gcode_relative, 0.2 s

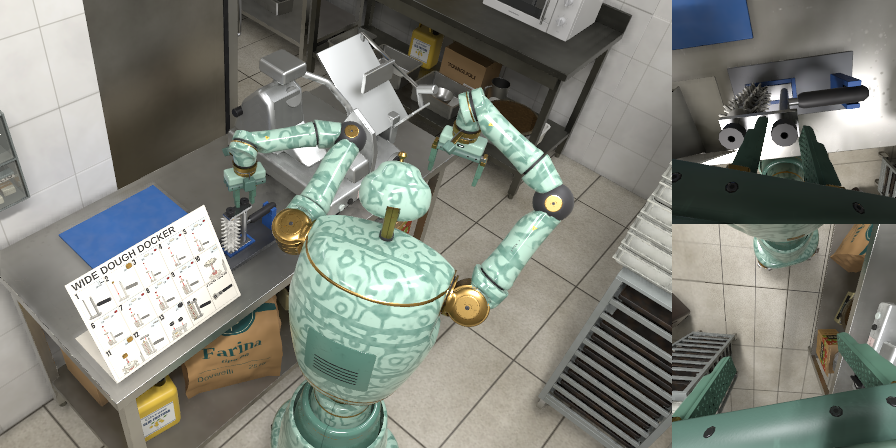R 338 -85 458, 0 0 -100, 0 100 0, 110. L 216 463 194, 0 0 -100, 78 -63 0, 35. Base. Camera -979 -215 1498, 67 22 -71, 40 -91 11

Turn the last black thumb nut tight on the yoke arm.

T2 G91 G1 X-0.7 Y0.5 Z0.5 A0.0 B0.0 C0.3 S14.1
